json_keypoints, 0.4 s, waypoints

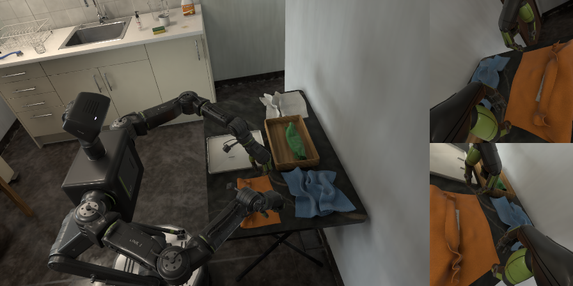R 613 -102 58, 5 -2 -100, 71 70 2, 24, tips 15 28 124, 24 66 125, 6 66 125, -10 40 66, -21 39 60. L 601 109 56, 4 2 -100, -76 65 -2, 23, tips 15 -28 124, 23 -65 125, 6 -66 125, -10 -40 66, -21 -39 60. Base. Camera 546 -771 1029, -10 74 -66, 99 0 -15
{"right": {"points": [607.0, -99.9, 177.7, 597.1, -117.5, 57.4, 628.0, -86.8, 58.2], "thumb": [15.1, 27.5, 124.0], "index": [23.6, 66.2, 125.5], "middle": [6.3, 66.0, 125.3], "ring": [-10.2, 40.5, 65.7], "little": [-21.0, 38.7, 59.7]}, "left": {"points": [596.2, 106.4, 176.0, 585.1, 123.2, 55.8, 617.6, 95.4, 56.5], "thumb": [15.1, -27.7, 124.4], "index": [23.3, -65.2, 125.1], "middle": [6.1, -65.9, 125.0], "ring": [-9.9, -40.2, 66.0], "little": [-21.1, -39.0, 60.0]}, "base": [0.0, 0.0, 0.000]}

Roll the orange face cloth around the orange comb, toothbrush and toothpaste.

{"right": {"points": [615.0, -101.6, 171.5, 599.3, -114.3, 51.2, 637.4, -92.6, 51.9], "thumb": [15.2, 27.2, 124.5], "middle": [6.3, 66.2, 125.3], "ring": [-10.3, 40.5, 65.6], "little": [-20.9, 38.7, 59.1]}, "left": {"points": [603.3, 106.0, 171.1, 586.6, 117.6, 50.9, 625.5, 99.5, 51.5], "thumb": [15.0, -28.0, 123.9], "middle": [6.0, -66.1, 125.1], "ring": [-9.9, -40.5, 66.8], "little": [-21.0, -39.8, 59.5]}, "base": [-0.1, -0.5, 0.000]}
